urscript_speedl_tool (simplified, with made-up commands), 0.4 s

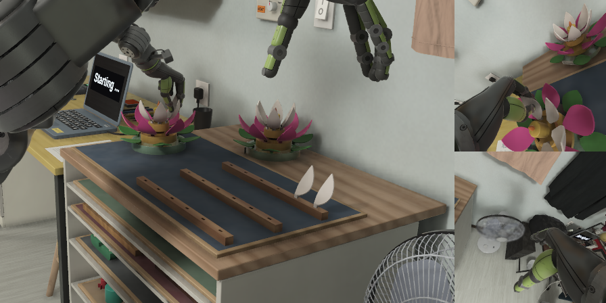R 110 107 678, 0 100 -1, 99 0 17, 96, tips 15 -12 123, 21 106 124, 4 106 125, -13 107 122, -28 104 102. L -135 381 1623, 6 100 6, -67 9 -74, 0, tips 14 -43 123, 23 -53 125, 7 -54 126, -10 -43 56, -22 -42 51. Base. Camera 493, 1 29 96, 100 -4 0

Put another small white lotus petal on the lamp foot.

right: speedl(in_tool([0.003, 0.002, 0.000, 0.00, 0.00, 0.00]), a=5)
right: rq_move(0)
right: set_thumb([0.000, 0.000, 0.000])
right: set_index([0.000, 0.000, 0.000])
right: set_middle([0.000, 0.000, 0.000])
right: set_ring([0.000, 0.000, 0.000])
right: set_little([0.000, 0.000, 0.000])
left: speedl(in_tool([-0.002, -0.001, -0.011, 0.00, 0.00, 0.00]), a=5)
left: rq_move(246)
left: set_thumb([-0.017, 0.089, 0.042])
left: set_index([0.011, -0.059, 0.022])
left: set_middle([0.009, -0.070, 0.036])
left: set_ring([0.000, 0.000, 0.000])
left: set_little([0.000, 0.000, 0.000])
set_base([0.000, 0.000, 0.000])
